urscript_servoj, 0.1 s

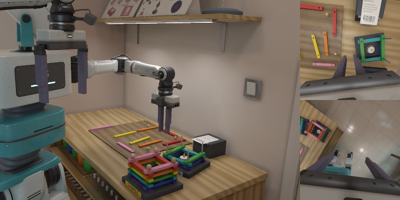R joints 137 31 -99 101 -47 98 -110, 356 -110 405, 0 0 -100, 0 -100 0, 128. L joints 79 89 -81 106 -91 88 94, 371 483 138, 1 0 -100, 98 -22 0, 27. Torso joints 385. Base. Camera 925 -667 572, -47 85 -23, 87 49 3
servoj([2.3960, 0.5346, -1.7357, 1.7607, -0.8272, 1.7045, -1.9239]) # right
rq_move(0) # right
servoj([1.3801, 1.5467, -1.4176, 1.8435, -1.5905, 1.5322, 1.6471]) # left
rq_move(201) # left
set_torso([0.385])
set_base([0.000, 0.000, 0.0000])

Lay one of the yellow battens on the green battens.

servoj([1.3226, 1.7008, -1.4492, 1.9123, -1.5806, 1.4431, 1.5573]) # left
set_base([0.000, 0.000, -0.0001])
